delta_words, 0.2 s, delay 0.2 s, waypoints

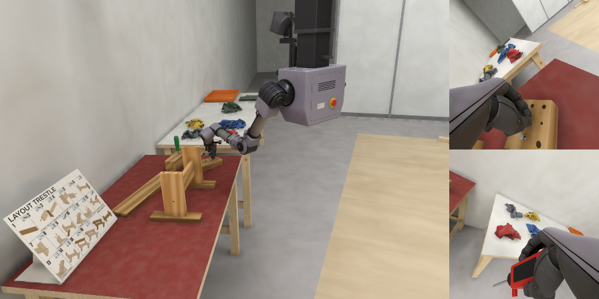R 334 469 2282, 0 100 0, -77 0 64, 31, tips -7 19 121, 22 61 123, 5 70 125, -13 77 122, -32 65 109. L -117 748 1919, -5 100 6, -16 6 -98, 0, tips 15 -40 124, 21 -53 125, 5 -55 125, -11 -40 61, -27 -38 55. Base. Camera 801, -2 34 94, 100 6 0

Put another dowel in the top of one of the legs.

R up 2 tipaway 0 close 15t517547484i498478489m500483493r503492499l505500500 L up 40 tipaway 0 open 1t500495499i500502500m500503499r500499496l500499497 B499500500
